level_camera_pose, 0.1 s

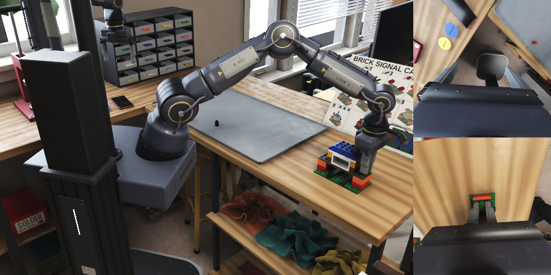R 460 626 934, 0 100 0, -78 0 -62, 14. L -359 431 1464, 0 100 0, 96 0 -29, 110. Base. Camera 700, -1 48 88, 100 3 0
R615656483500600500422500438014 L410608616500600500596500471110 B500500500

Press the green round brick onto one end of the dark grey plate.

R615657483500600500422500438000
